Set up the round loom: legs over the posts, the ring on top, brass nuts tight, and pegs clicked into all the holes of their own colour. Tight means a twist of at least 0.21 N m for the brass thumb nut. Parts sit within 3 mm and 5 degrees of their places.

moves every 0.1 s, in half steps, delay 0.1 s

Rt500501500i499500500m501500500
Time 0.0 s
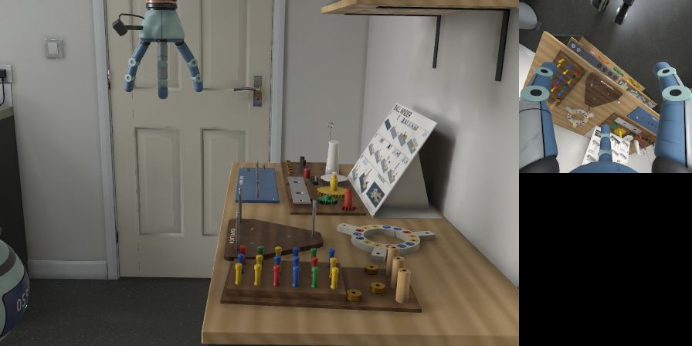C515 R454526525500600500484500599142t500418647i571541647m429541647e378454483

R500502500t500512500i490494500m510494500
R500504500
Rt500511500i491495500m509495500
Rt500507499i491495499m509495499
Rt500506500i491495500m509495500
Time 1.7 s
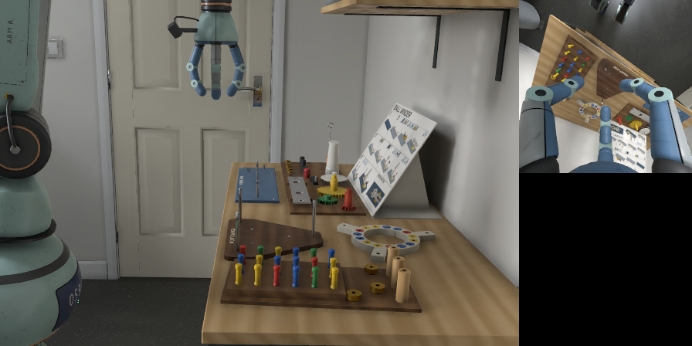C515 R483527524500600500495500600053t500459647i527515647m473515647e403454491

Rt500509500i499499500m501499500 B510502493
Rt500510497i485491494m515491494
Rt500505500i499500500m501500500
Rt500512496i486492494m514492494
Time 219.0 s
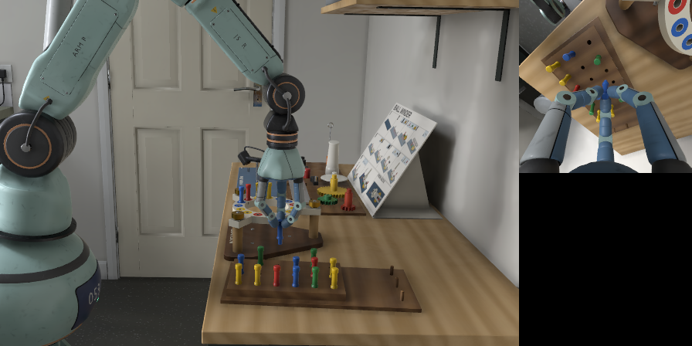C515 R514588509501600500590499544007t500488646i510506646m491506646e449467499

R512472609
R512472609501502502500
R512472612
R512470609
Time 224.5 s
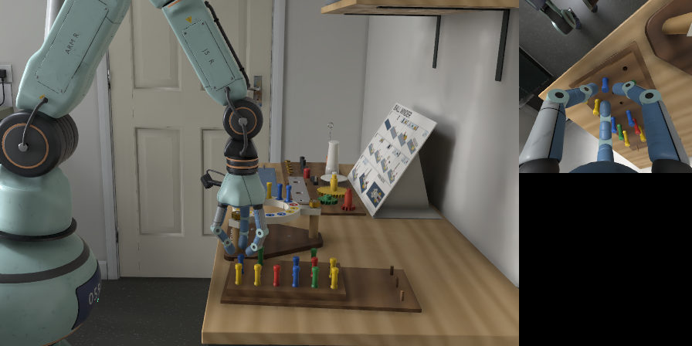C515 R495599497500600500592500540025t500479646i518510647m482510647e445465495

R501518502
R499520503t500505500i495497500
R500518500t500505500i495497500m505497500
R499510498t500505500i495497500m505497500
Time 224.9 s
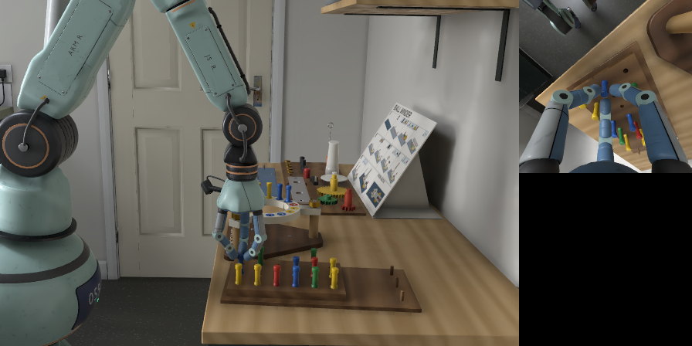C515 R495603498500600500592500539015t500485646i513508647m487508647e448466496

Rt500505500i495497500m505497500
R500500500t500501500i498499499m502499499
R500498500t500505497i492495495m508495495
R500478500t500510494i486492491m514492491
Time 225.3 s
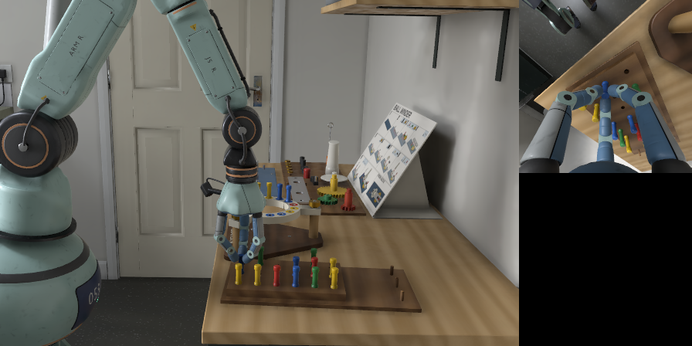C515 R495603498500600500592500539010t500487647i511506648m489506648e448467496

R499452503500498500500t500513493i483490489m517490489
R498426516500494500500
R498412533500490500500
R496422563500482500500
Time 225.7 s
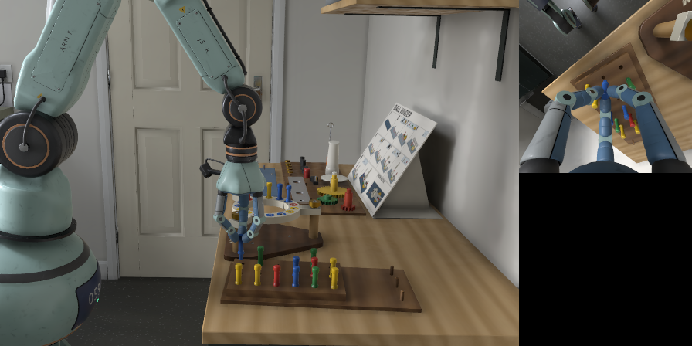C515 R495591500501600500591499542007t500488646i510505647m490506646e440463496

R494446588501474502500
R494458603501468502500
R494466603501466502500
R492468604501468502500
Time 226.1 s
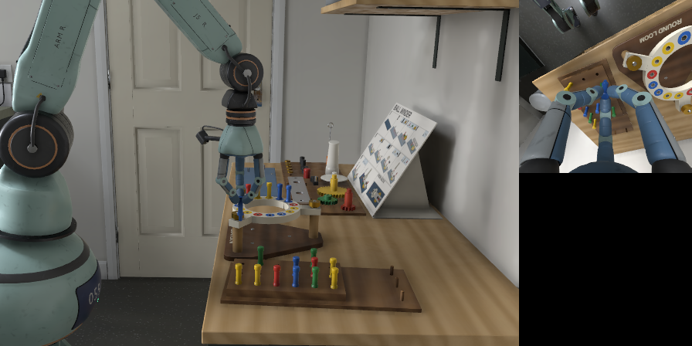C515 R493579519500600500580500560007t500488646i510505647m490506646e431459499

R491468606501468502500
R492468608501466502500
R494476603503468501500
R493508591503472501500
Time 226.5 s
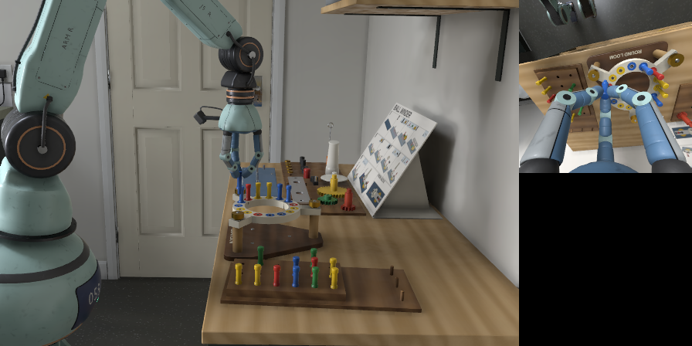C515 R492572542500600499563501578007t500488646i510505647m490506646e431459503

R495540573501476502500
R497554543500486500500
R500548514502496499500
R500528500
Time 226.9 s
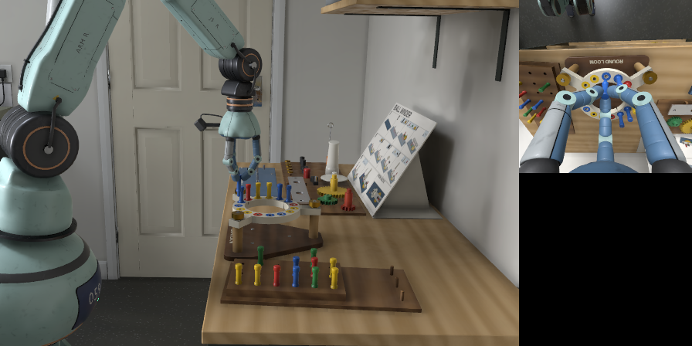C515 R491580555500600499551501586007t500488646i510505647m490506646e438463511

hold
hold
hold
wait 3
R498508501
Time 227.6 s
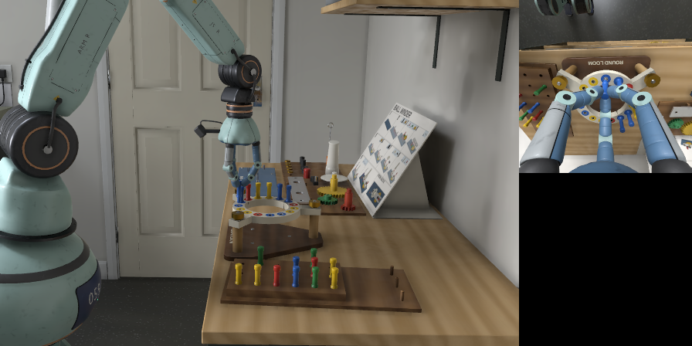C515 R491582555500600500551500586007t500488646i510505647m490506646e439464512

R498518501
R499524503
R500524500
R500524500
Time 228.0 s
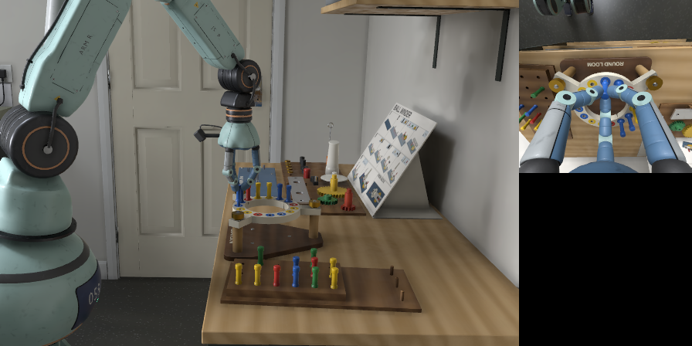C515 R491585555500600500551500586007t500488646i510505646m490506646e441465513

R500528500
R500524500i485491491m515491491
R500518500i484491490m516491490
R500504500
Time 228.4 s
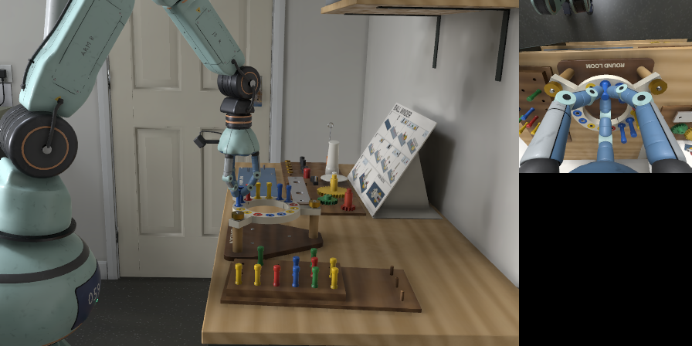C515 R491588555500600500551500586007t500488646i510505646m490506646e442466514

R500496500
R500494500
hold
hold
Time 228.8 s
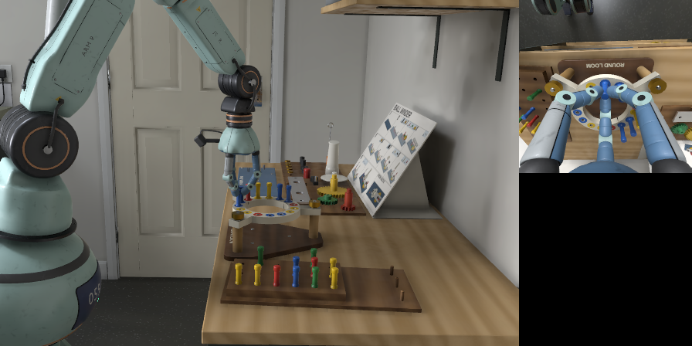C515 R491587555500600500551500586007t500488646i510505646m490506646e442466514

Rt500509496i488493493m512493493
R500492500t500503499i496498498m504498498
R501472497t500499500i501501500m499501500
R507454488500498500500t500497500i503502500m497502500
R527468458500490500500t500494500i506503500m494503500
R549496429500482500500t500493500i508504500m492504500
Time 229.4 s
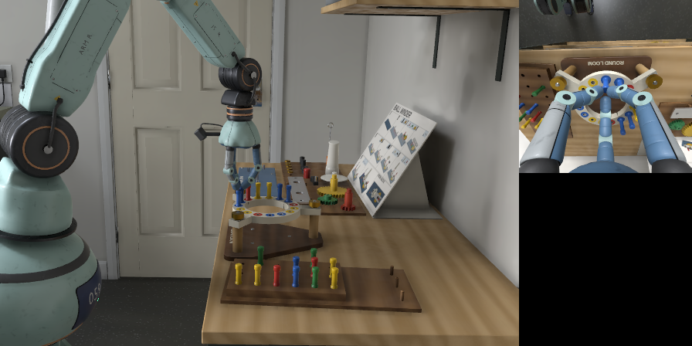C515 R491582554500600500551500586008t500487646i510506646m490506646e439464512

R559512415500480500500t500495500m494503500
R560520410500480500500t500497500i504502500
R560522410500478500500
R561522411497478499500
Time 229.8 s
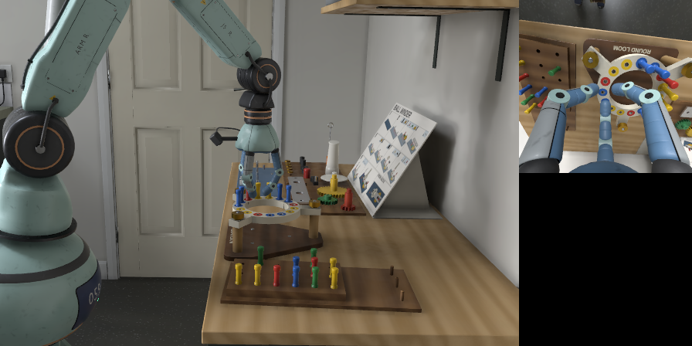C515 R503583537500600501538499592024t500480647i517510646m483510646e443465507

R561522411497480499500
R560522410499480498500
R560520410499478498500
R560522410499478498500
